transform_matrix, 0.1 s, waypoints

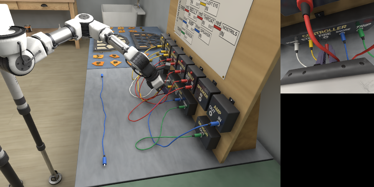R 866 -10 59, 65 1 -76, 1 -100 0, 11. Base. Camera 574 -711 574, 18 79 -58, 98 -19 5
matrix: 0.762 0.007 0.648 0.866 0.003 -1.000 0.007 -0.010 0.648 -0.003 -0.762 0.059; gripper: 0.011
base: 0.000 0.000 0.000

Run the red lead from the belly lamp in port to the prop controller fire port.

matrix: 0.761 0.016 0.649 0.869 0.012 -1.000 0.012 -0.010 0.649 -0.001 -0.761 0.060; gripper: 0.000
